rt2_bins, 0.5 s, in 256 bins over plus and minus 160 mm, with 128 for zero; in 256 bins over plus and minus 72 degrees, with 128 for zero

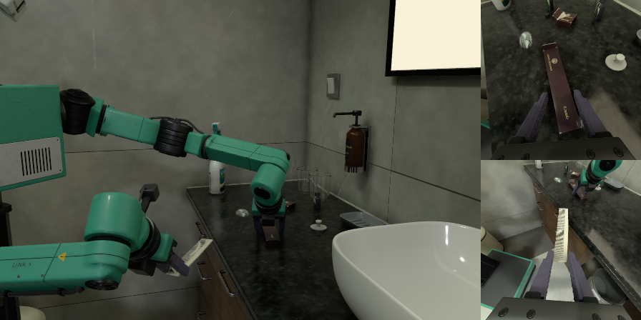R 481 68 845, -15 73 -66, 98 21 0, 28. L 479 482 776, -25 59 -77, 92 39 0, 52. Camera 930 -477 1186, -48 85 -19, 87 49 0

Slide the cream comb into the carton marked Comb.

0 128 128 128 128 128 128 184 128 128 128 128 128 128 115
